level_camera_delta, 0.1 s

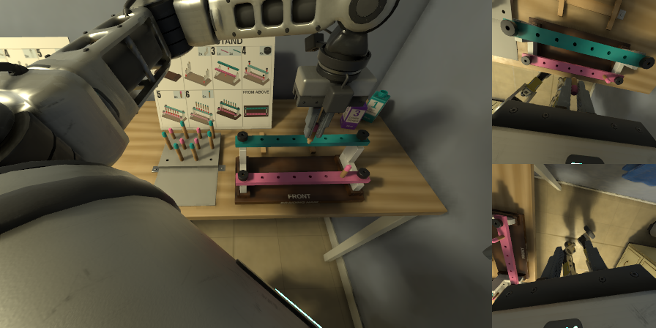R 334 256 32, 0 100 0, 42 0 -91, 42. L 140 263 287, 0 100 0, 100 1 2, 12. Base. Head 37 53. Camera 487, 0 79 61, 100 0 0

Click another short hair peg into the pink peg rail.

R500500500500500500500 L545520490500500499488 B500500500
